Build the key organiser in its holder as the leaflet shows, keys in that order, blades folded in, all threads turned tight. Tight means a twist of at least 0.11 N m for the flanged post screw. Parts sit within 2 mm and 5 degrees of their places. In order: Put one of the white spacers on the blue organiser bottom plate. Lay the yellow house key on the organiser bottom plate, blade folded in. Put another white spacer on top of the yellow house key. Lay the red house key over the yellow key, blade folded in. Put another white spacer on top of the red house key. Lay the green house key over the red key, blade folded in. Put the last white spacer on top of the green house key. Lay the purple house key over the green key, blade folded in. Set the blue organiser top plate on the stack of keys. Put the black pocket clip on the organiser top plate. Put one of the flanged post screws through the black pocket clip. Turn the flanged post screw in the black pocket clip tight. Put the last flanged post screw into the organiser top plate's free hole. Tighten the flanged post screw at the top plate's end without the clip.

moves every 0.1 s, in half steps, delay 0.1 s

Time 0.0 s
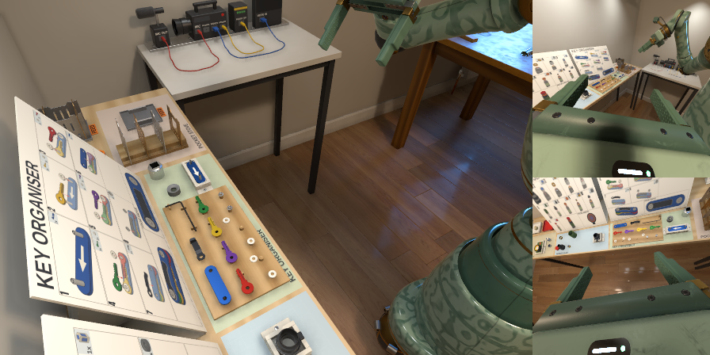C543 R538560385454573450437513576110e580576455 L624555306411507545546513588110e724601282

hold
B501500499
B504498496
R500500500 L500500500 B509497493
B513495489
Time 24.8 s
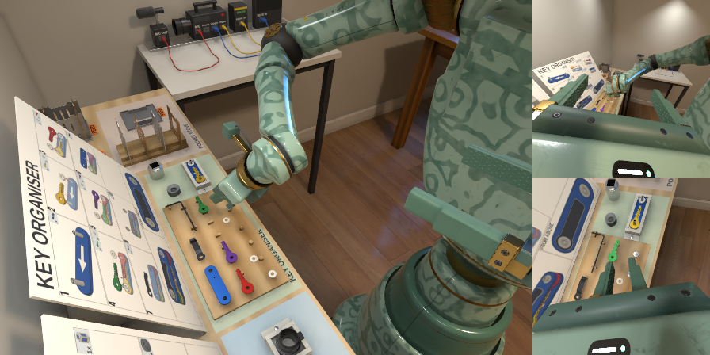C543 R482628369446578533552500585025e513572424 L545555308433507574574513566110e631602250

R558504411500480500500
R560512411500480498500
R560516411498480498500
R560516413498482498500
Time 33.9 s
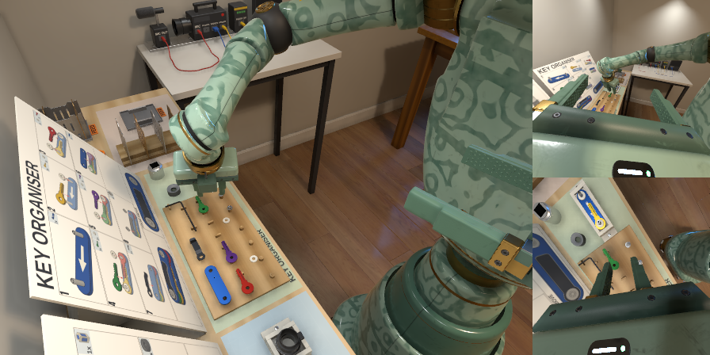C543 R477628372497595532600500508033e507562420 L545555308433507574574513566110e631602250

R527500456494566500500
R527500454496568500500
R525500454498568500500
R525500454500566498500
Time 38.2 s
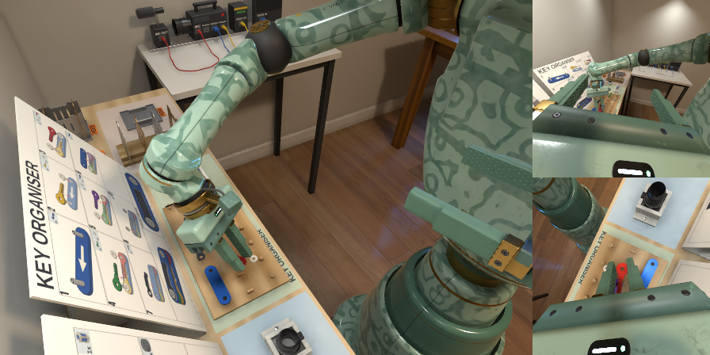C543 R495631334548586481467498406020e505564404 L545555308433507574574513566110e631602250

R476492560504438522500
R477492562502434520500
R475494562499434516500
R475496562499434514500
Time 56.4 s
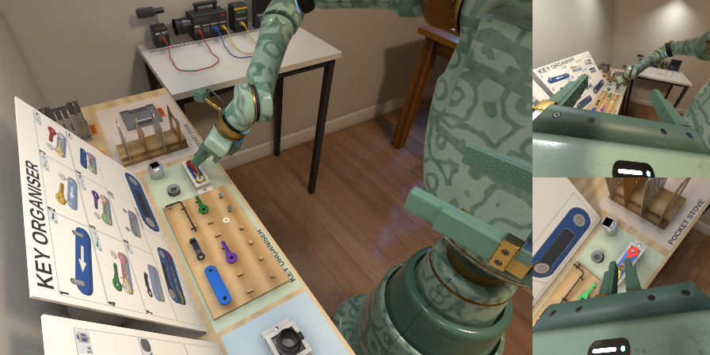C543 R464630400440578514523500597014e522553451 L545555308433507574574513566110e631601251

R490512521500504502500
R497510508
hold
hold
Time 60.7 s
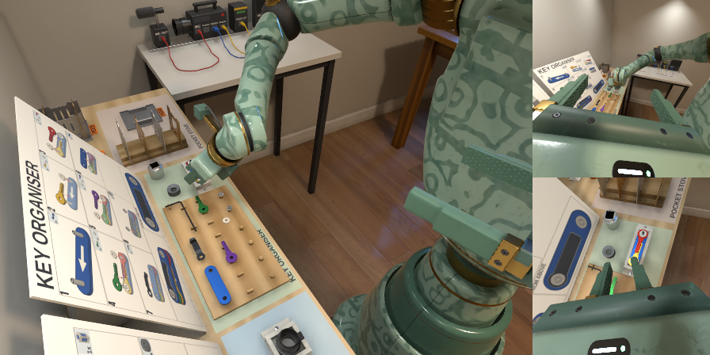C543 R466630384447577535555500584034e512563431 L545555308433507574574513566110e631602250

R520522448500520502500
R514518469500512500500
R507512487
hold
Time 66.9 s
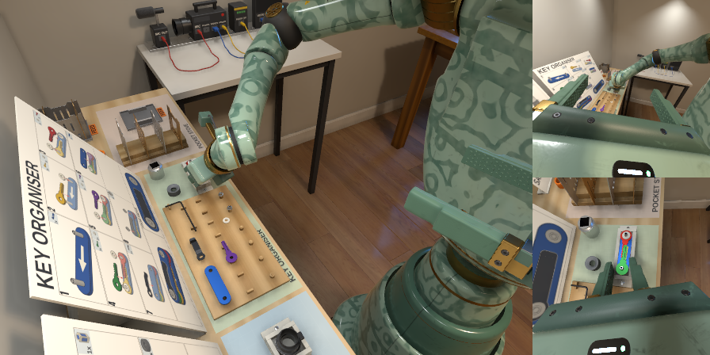C543 R466637394453576545569500573028e513565432 L545555308433507574574513566110e631602250

R502482498500496500500
R504474494500490500500
R507472485500478500500
R512474475500464500497
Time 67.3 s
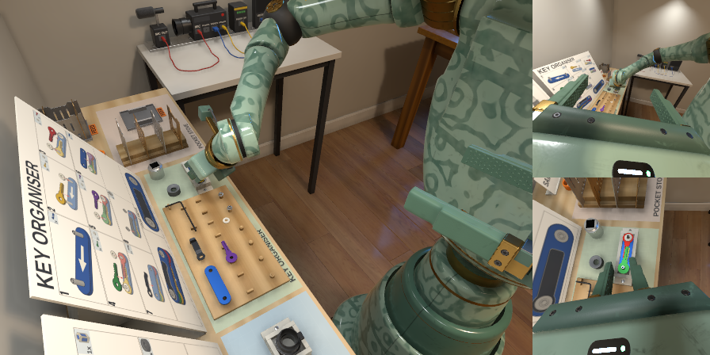C543 R466632392451576542564500576028e513564434 L545555308433507574574513566110e631602250

R520478466500450498500
R523484460500440498500
R523490456500438500500
R525494456500436500500e512476529
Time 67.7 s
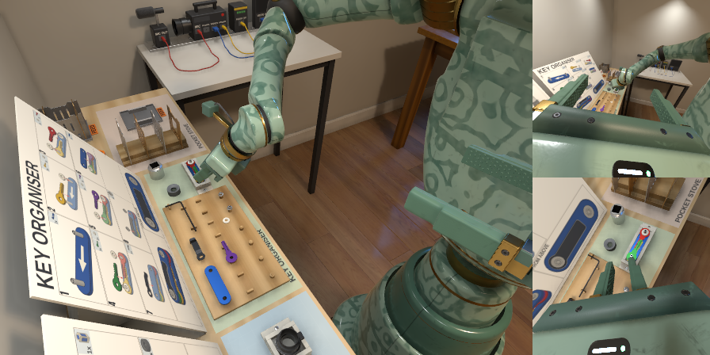C543 R470628385439577520530499595025e516560440 L545555308433507574574513566110e631602250

R525500456500436498500
R525502456500436498500
R527506456500436498500
R527510456500436498500
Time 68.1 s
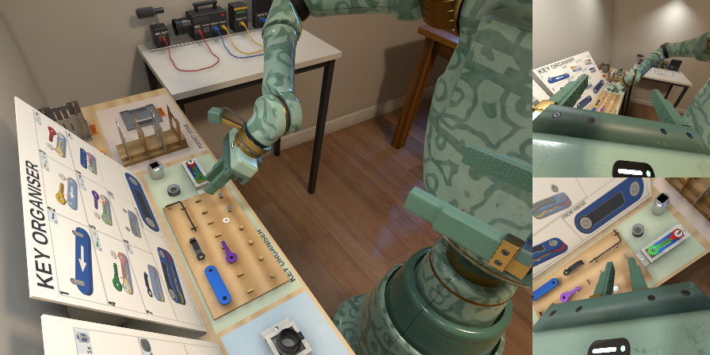C543 R476628375437577490483499598025e518556446 L545555308433507574574513566110e631601250

R527516456500438498500
R527520458500440498500
R522522466498450498500
R516522477498462498500
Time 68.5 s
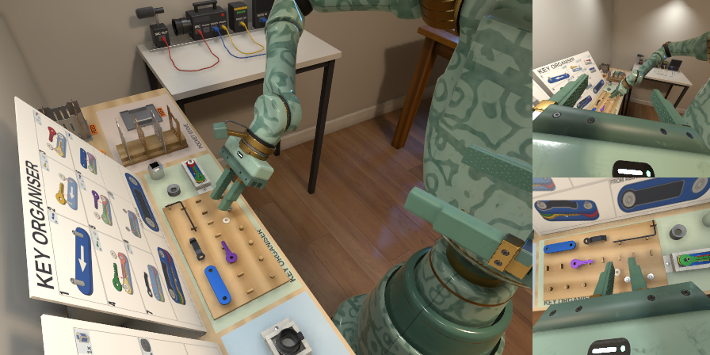C543 R481632366449578464441499581025e520554448 L545555308433507574574513566110e631601250

R509518487500478500500
R506512494500490500500
R502506498
hold
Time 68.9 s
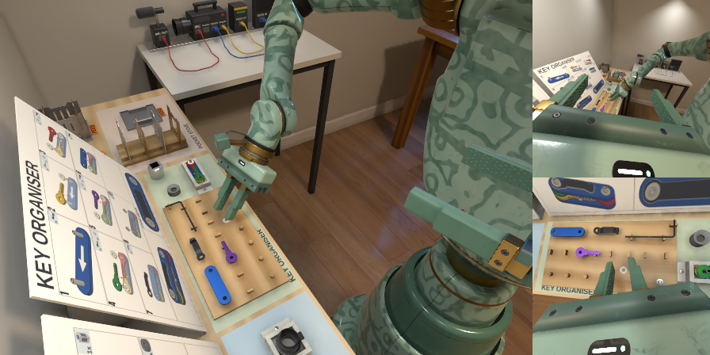C543 R483635363455578456430500571025e520555448 L545555308433507574574513566110e631601250

hold
R500506500500500500497
R500512500
R502518500
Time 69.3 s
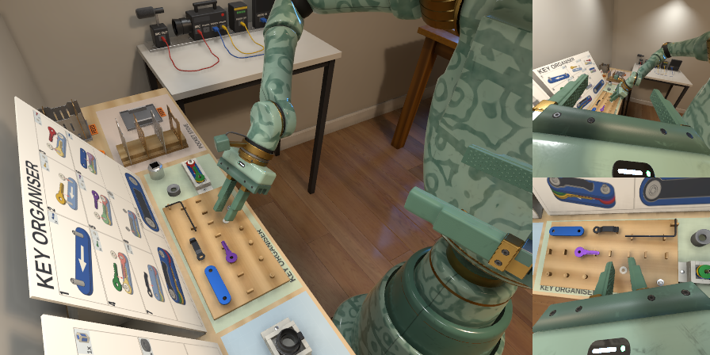C543 R483636363455578456430500571025e520555448 L545555308433507574574513566110e631601250

R502520500
R500516500
R500510500500500500497
hold
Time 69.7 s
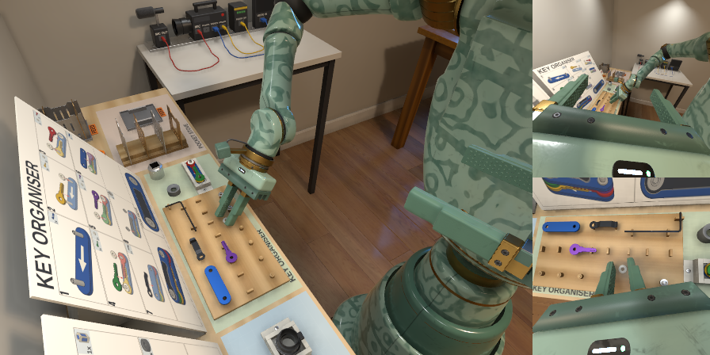C543 R483640363455578456430500571021e520557447 L545555308433507574574513566110e631601250

hold
R500500502500500500497
hold
R500500500500500500497
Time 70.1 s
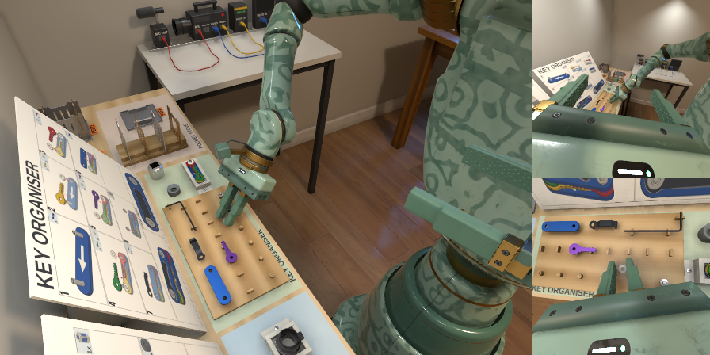C543 R483640363455578456430500571018e520557447 L545555308433507574574513566110e631601250

hold
R500500500500500500497
hold
R500500500502500500497
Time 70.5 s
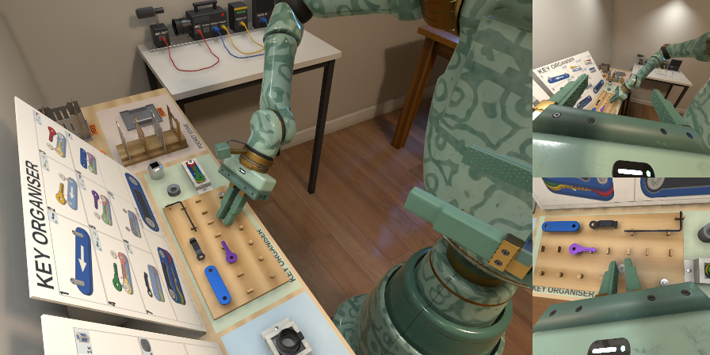C543 R483640363455578456430500571014e520557447 L545555308433507574574513566110e631601250

hold
R500500500500500500500
R500498500
R500492500
R500480502500502500500
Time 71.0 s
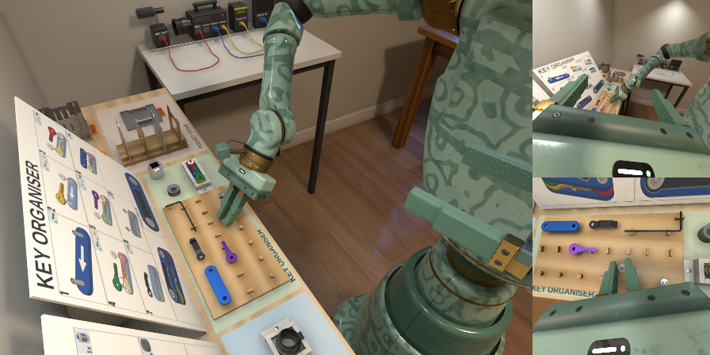C543 R483640363455578456430500571014e519557447 L545555308433507574574513566110e631601250

R498472504500504500500
R497468508500510500500
R491468517500516500500
R488472523500524500500
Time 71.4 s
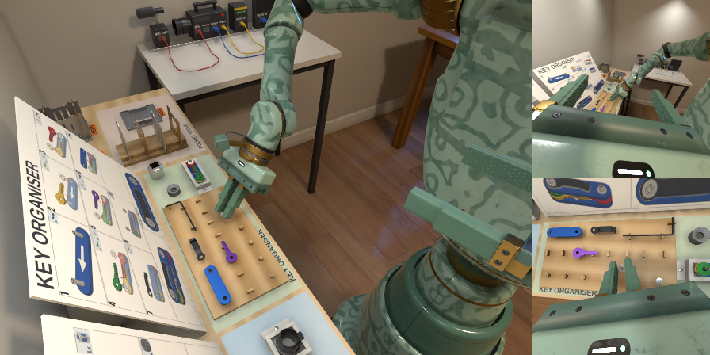C543 R483635364454578458433500574014e520555448 L545555308433507574574513566110e631601250

R484476529500532500500
R482480533500536500500
R483484535500536500500
R481486536500536502500
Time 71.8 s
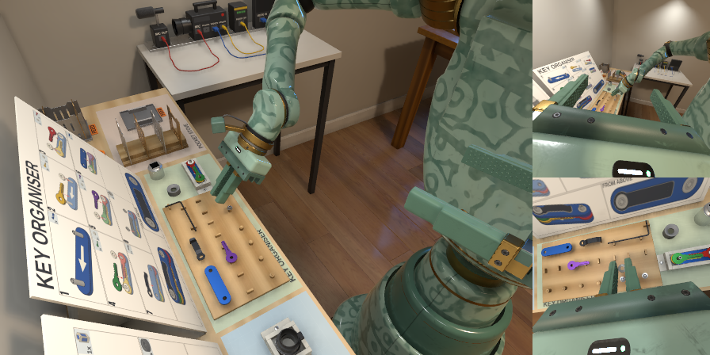C543 R479629370446578469451500587014e521553450 L545555308433507574574513566110e631601250

R483490535500536500500
R483492535500536500500
R482494533500536502500
R484500533500536500500
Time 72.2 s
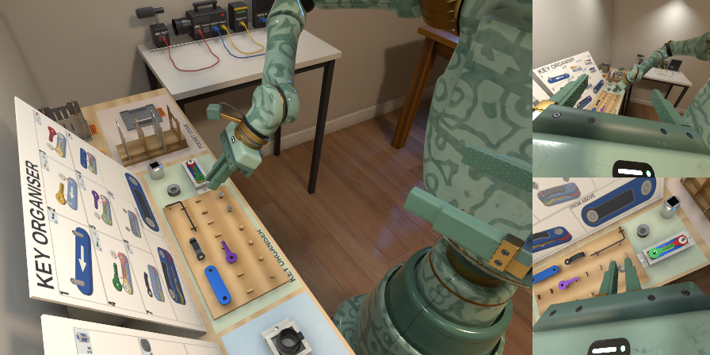C543 R475627378440578485476500597014e522553451 L545555308433507574574513566110e631601250

R485502535500536500500
R483506535500536500500
R485508535500536500500e489504485
R484510533502534500500
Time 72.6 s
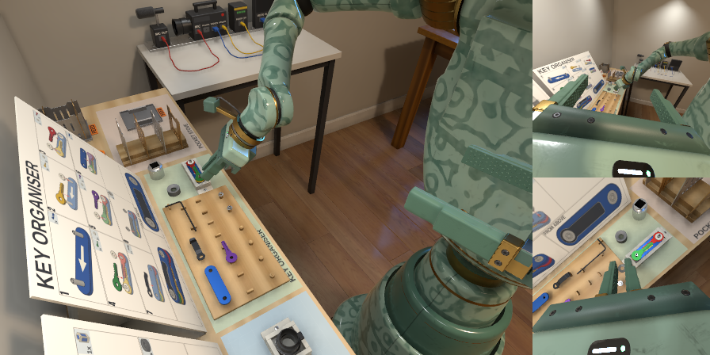C543 R472628385438578502503500600014e520554449 L545555308433507574574513566110e631601250

R488512527502528500500
R492516521500520500500
R495516512500512500500
R498512504
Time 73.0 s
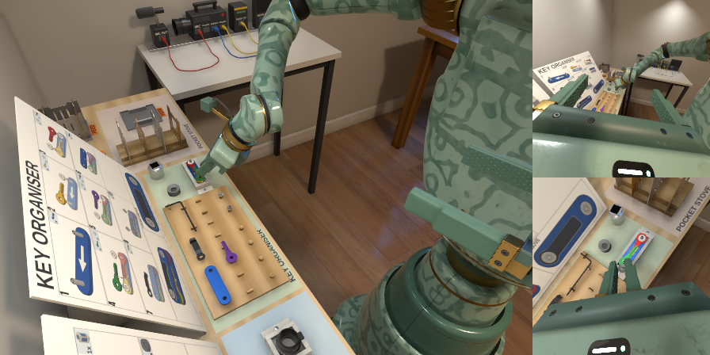C543 R469631392440578515524500597014e519556446 L545555308433507574574513566110e631601250

R500506502
R500502500
hold
R502500500
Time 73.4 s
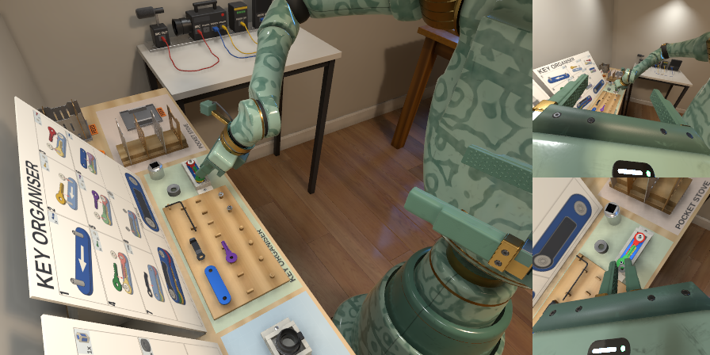C543 R468633392440578517527500596014e518557445 L545555308433507574574513566110e631601250

hold
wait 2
R496500502
R492500503
R490500503
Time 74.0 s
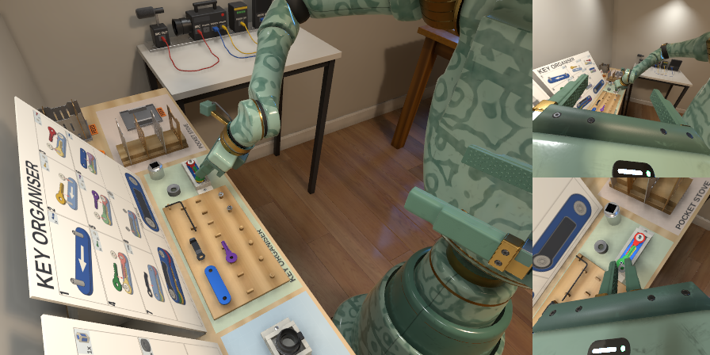C543 R468633392440578517526500596014e518557445 L545555308433507574574513566110e631601250

R488500503
R490502503
R494502500
R498502500
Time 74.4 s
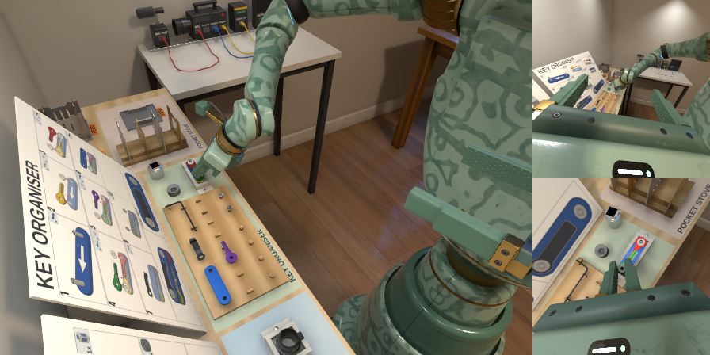C543 R466633393440578517526500596014e518557445 L545555308433507574574513566110e631601250

hold
R500502500
hold
R502504500
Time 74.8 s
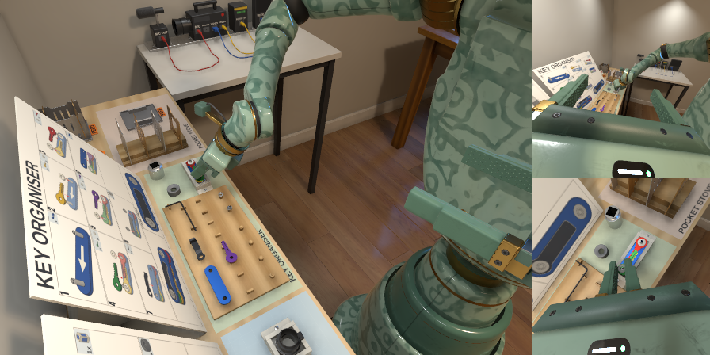C543 R465634393440578517526500596014e518557445 L545555308433507574574513566110e631601250

R502504500
R502506500
R500508500
hold
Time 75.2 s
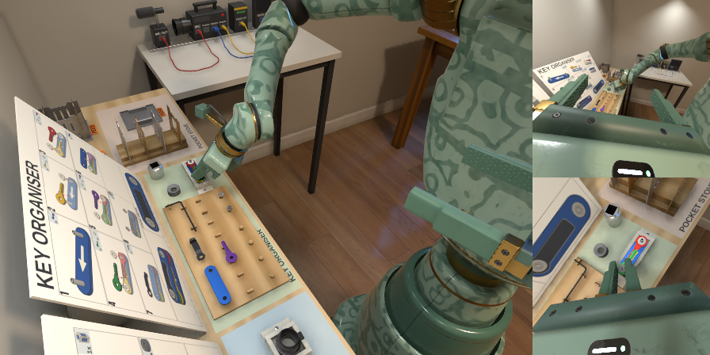C543 R465635393440578517526500596014e518557445 L545555308433507574574513566110e631601250

hold
hold
hold
R502498502500502500508
hold
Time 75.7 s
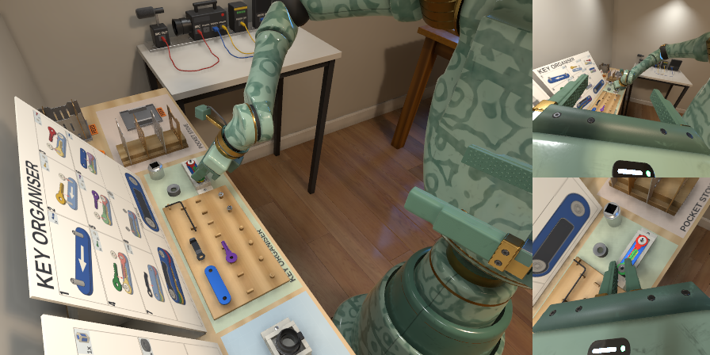C543 R465636393440578517526500596014e518558444 L545555308433507574574513566110e631601250

R500498500
R500496500
R500490498
R502482496498508498500
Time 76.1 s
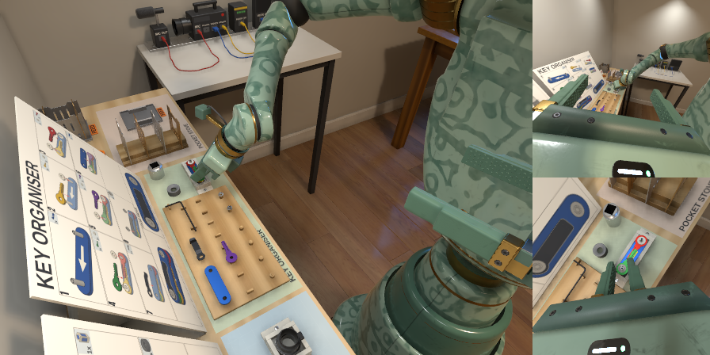C543 R465635393440578517527500596022e518558444 L545555308433507574574513566110e631601250

R506478494496518494500
R509478485495532490500
R510482479493546486500
R512486475489556485500
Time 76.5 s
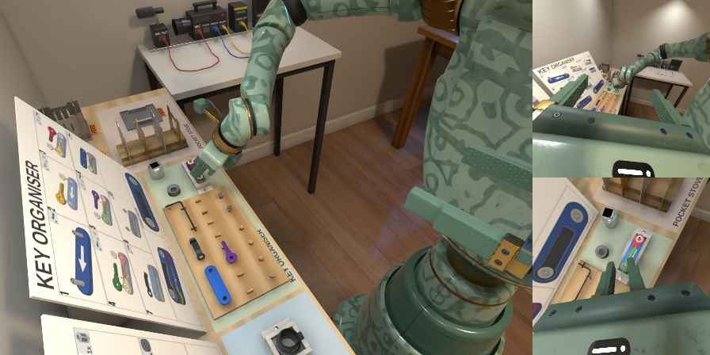C543 R466631391446581523540501592022e516557442 L545555309433507574574513566110e631601250

R516490473487560483500
R518494473487564483500
R518494471487564487500e476496454
R518496471485564489500
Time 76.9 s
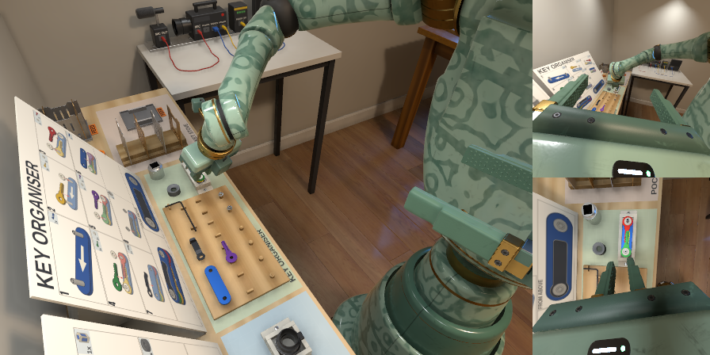C543 R469629386470589534576501565022e511559432 L545555308433507574574513566110e631601250

R518496471485564491512
R520498468486564495500
R520500468486564497500
R520500468488566499500
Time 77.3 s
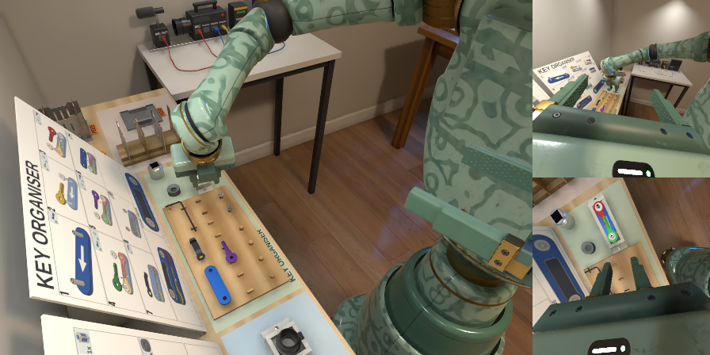C543 R473628379492594533598501522034e507558425 L545555308433507574574513566110e631601251

R520500466490566499500
R520500466494566500500
R519500464496566500500
R519500464498566500500
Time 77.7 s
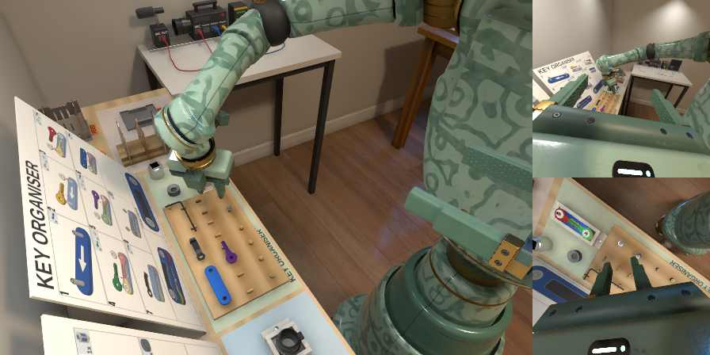C543 R477628372508596526596500472034e506558420 L545555308433507574574513566110e631601251

R519500464500566500500
R519500464502566498500
R519500462502564494500
R517500463503566492500
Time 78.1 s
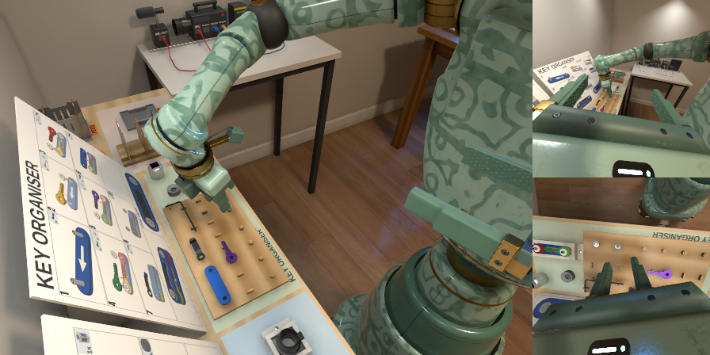C543 R482629364520596520570500429034e504557415 L545555308433507574574513566110e631601250

R515500463505566490500
R515502463503564488500
R515502463503564486500
R515504465501564484500
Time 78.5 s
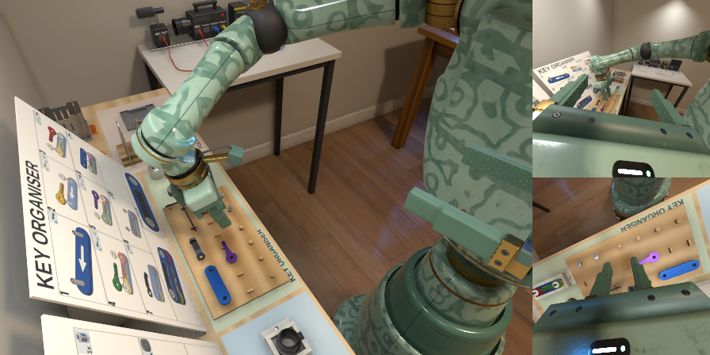C543 R485629355535593509527499404034e503557410 L545555308433507574574513566110e631601251

R513504465499562482500
R513506465497562480500
R511506465495562480500
R511510465493562481500
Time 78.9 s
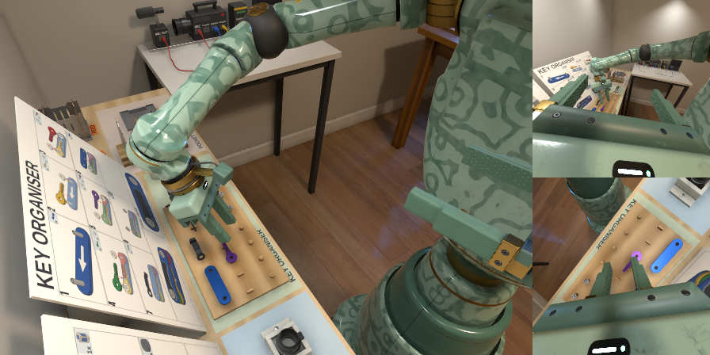C543 R488630347547588489479499402034e504559409 L545555308433507574574513566110e631601251

R510512467491558483500
R508514475491548485500
R505514482491536489500
R503514490494522494500
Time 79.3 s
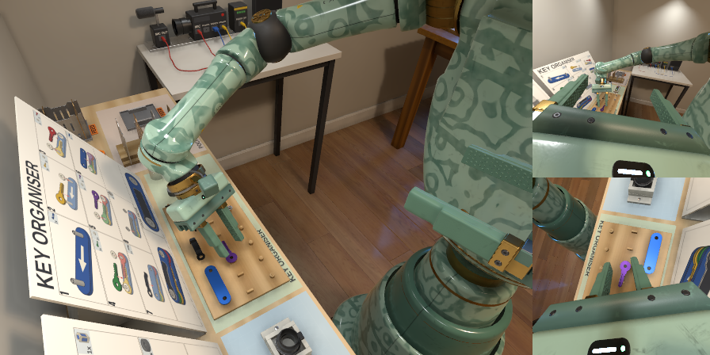C543 R490633340549579464440500420034e506563413 L545555308433507574574513566110e631601250

R502510496496510498500
hold
hold
hold
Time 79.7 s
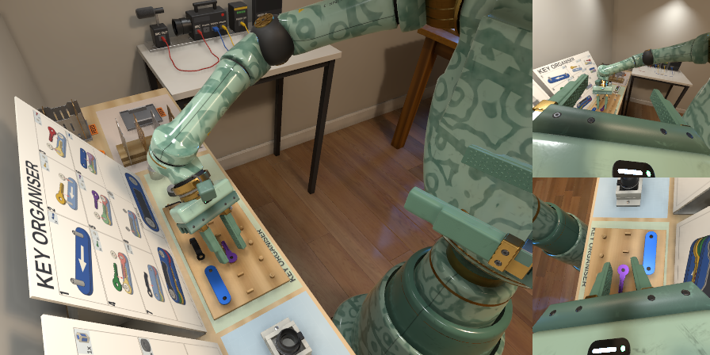C543 R490635339547577456432500427034e507566415 L545555308433507574574513566110e631601250

R502504500
R500508502
R500512502500498500500
R500514500
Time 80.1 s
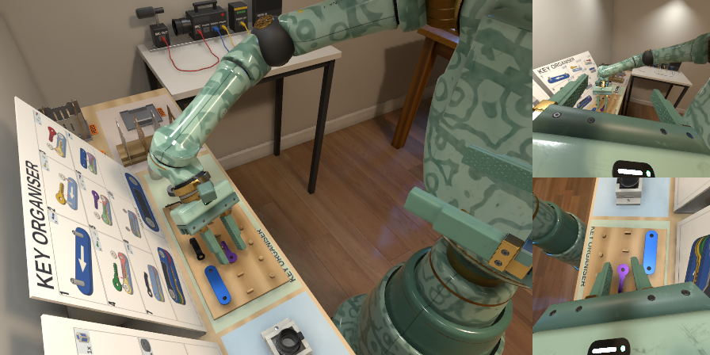C543 R490636339547577456432500426034e507566415 L545555308433507574574513566110e631601251

R502512500
R502506500500500500483
R500502500
R500500500
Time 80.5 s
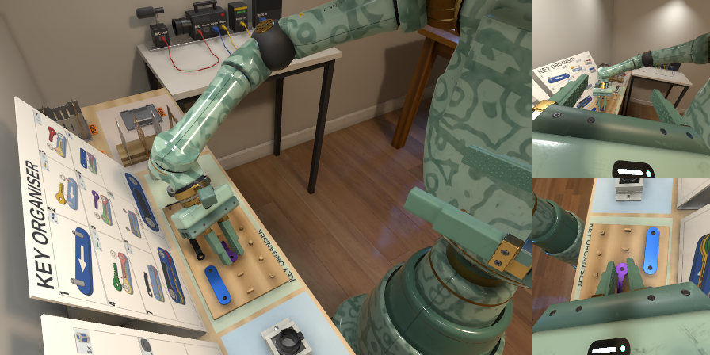C543 R490638339547577457433500426021e507567414 L545555308433507574574513566110e631601250

hold
R500500500500500500494
R500496500
R500492500
R500484504502496502500
R501476508502488504500
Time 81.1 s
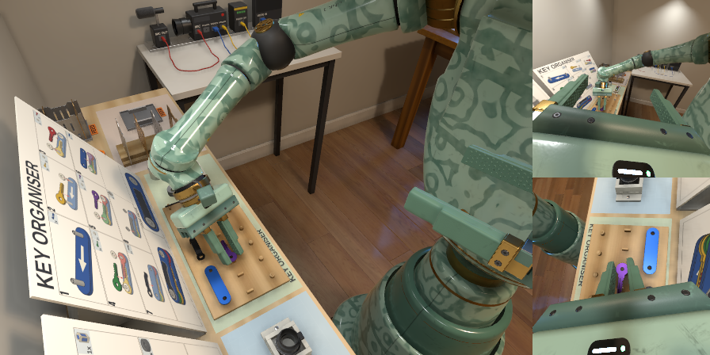C543 R490638339547577457433500426020e507567414 L545555308433507574574513566110e631601251

R495472518505476510500
R492474529507464514500
R489480537509450517500
R487482543512442521500
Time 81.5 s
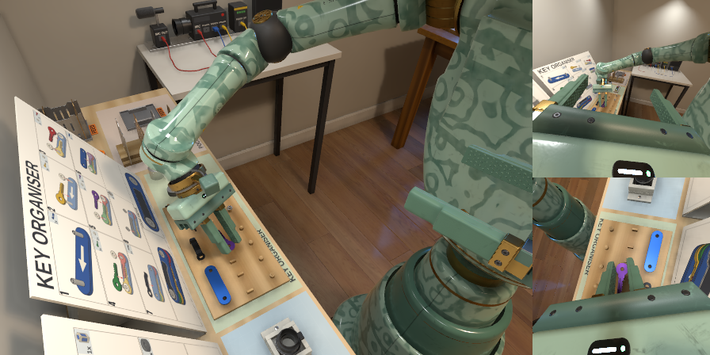C543 R489633343548581467446498416020e506563414 L545555308433507574574513566110e631601251

R486486547510438523500
R484490549508436521500
R482492550503436520500
R482492550502436520500e497482512
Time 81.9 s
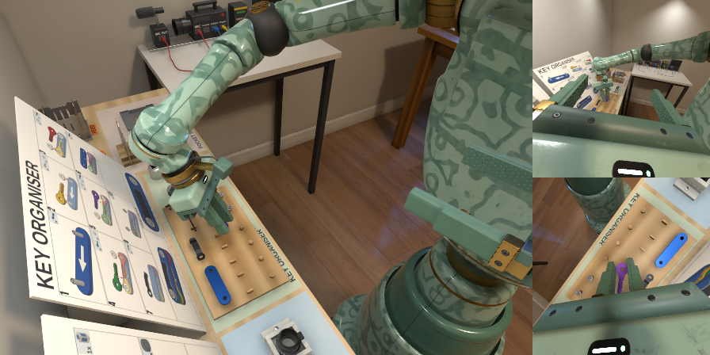C543 R486630353543590494490498401020e504559412 L545555308433507574574513566110e631601251

R482494550499436516500
R482494550497436514500
R480496550497436510500
R478496552499436508500
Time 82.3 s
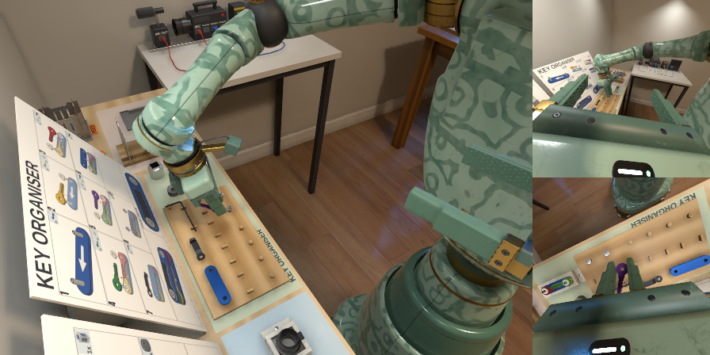C543 R482628364529595511538499407020e504556416 L545555308433507574574513566110e631601251

R478496552500434504500
R480496550500434502500
R478498550502434500500
R478498548506436498500
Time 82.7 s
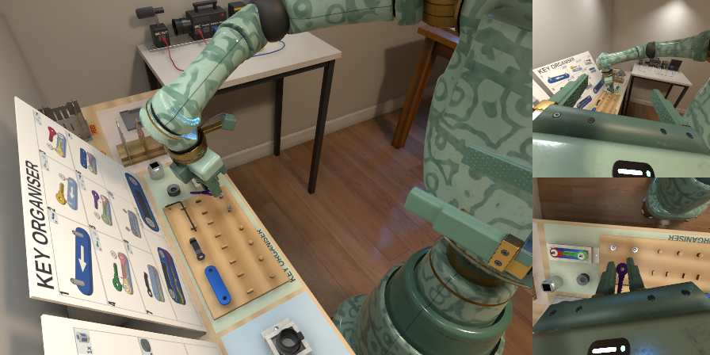C543 R477628375517596521578500437020e506556422 L545555308433507574574513566110e631601251

R477496546510436497500
R477498546512436497500
R477498546516436499500
R477498546518436501500
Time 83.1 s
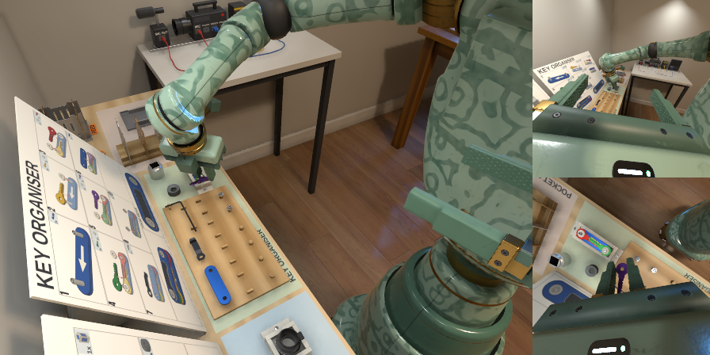C543 R472627385506594533598500482020e507556426 L545555308433507574574513566110e631601251

R477500544520436502500
R477502542520438504500
R479504542521440508500
R479508542523440510500
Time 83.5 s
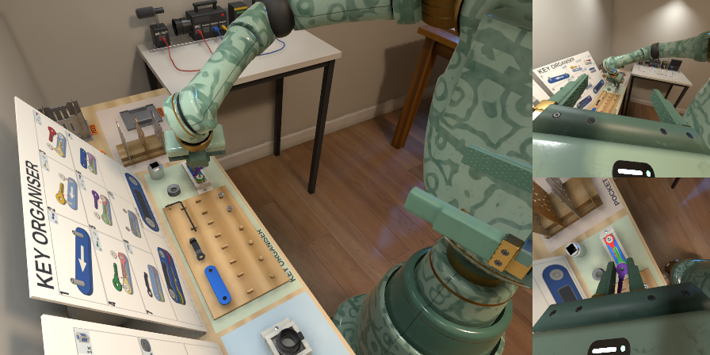C543 R466628395486589544595500530020e509557430 L545555308433507574574513566110e631601251

R481510536521444512500
R484512529517452513500
R490514521511466509500
R495514512506480506500
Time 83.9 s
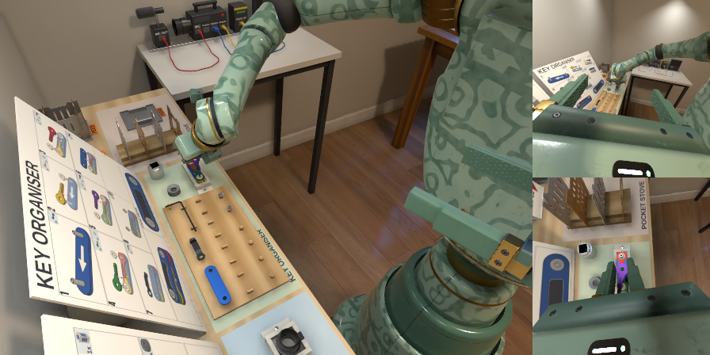C543 R462630403459579546575500566020e514558438 L545555308433507574574513566110e631601251

R498514506504490502500
R498508502
R500504500
hold
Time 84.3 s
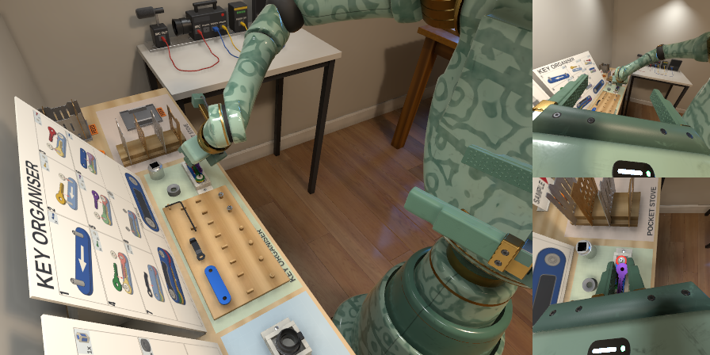C543 R461633404453577544568499573020e515559439 L545555308433507574574513566110e631601251

hold
R500498500
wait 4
R500498500
hold
hold
hold
R496498504
